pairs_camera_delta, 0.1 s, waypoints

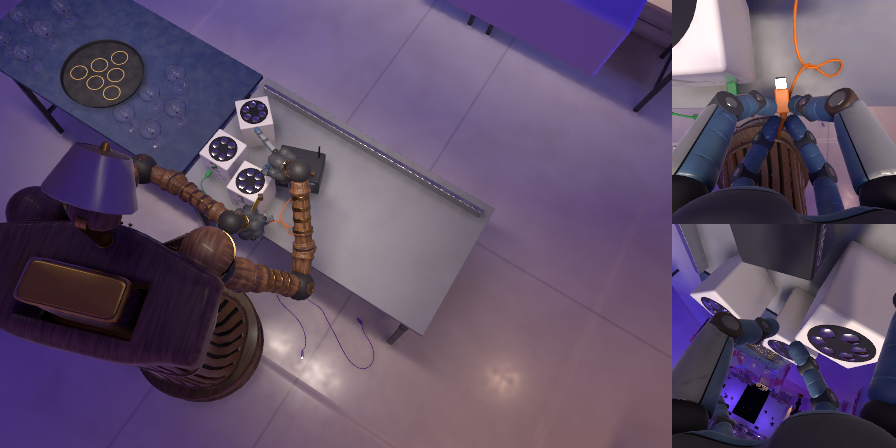R -240 -238 2066, -40 -20 89, -81 54 -24, 23, tips 0 -22 179, 146 0 157, 0 21 179, -144 0 160. L -297 -4 2089, 22 1 98, 95 -25 -21, 14, tips 0 20 178, 20 -4 178, -1 -14 175, -13 1 175. Base. Camera 2877, 5 -35 -93

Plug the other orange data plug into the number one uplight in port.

R: position x=-47 y=-2 z=+14 rotation rx=-0.4 ry=+0.1 rz=-0.6 grip=+1 thumb thumb_x=+0 thumb_y=+1 thumb_z=+0 index index_x=+1 index_y=+0 index_z=+0 middle middle_x=+0 middle_y=+0 middle_z=+0 ring ring_x=-3 ring_y=+0 ring_z=-3 | L: position x=-40 y=+6 z=+3 rotation rx=-1.0 ry=-3.2 rz=+0.6 grip=-14 thumb thumb_x=+0 thumb_y=-7 thumb_z=-4 index index_x=-12 index_y=+3 index_z=-6 middle middle_x=+1 middle_y=+5 middle_z=-3 ring ring_x=+6 ring_y=+0 ring_z=-4 | base forward=+0 left=+0 turn_left=-0.1
